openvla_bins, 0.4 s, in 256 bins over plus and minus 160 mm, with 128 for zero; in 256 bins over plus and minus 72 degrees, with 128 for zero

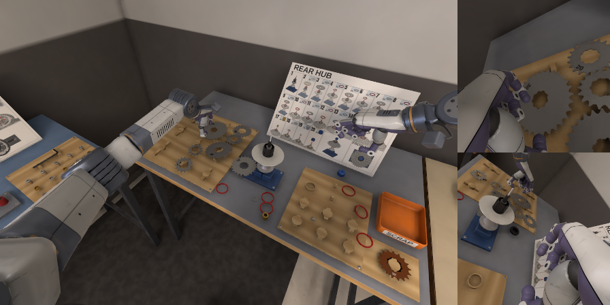R 330 -21 579, -16 59 80, -74 -61 30, 28, tips 17 17 107, 16 77 107, 6 44 74, -10 40 66, -21 39 59. L -83 -92 863, 11 70 70, -23 71 -67, 31, tips 16 -15 107, 16 -78 108, 6 -44 74, -10 -40 66, -22 -39 59. Base. Head 13 45. Camera 596, 0 -70 -71

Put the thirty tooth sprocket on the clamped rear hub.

128 128 128 128 128 128 76 128 128 128 128 128 128 128 128 128 128 128 128 128 128 128 133 142 149 128 128 128 81 128 128 128 128 128 128 128 128 128 128 128 128 128 128 128 128 128 128 128 128
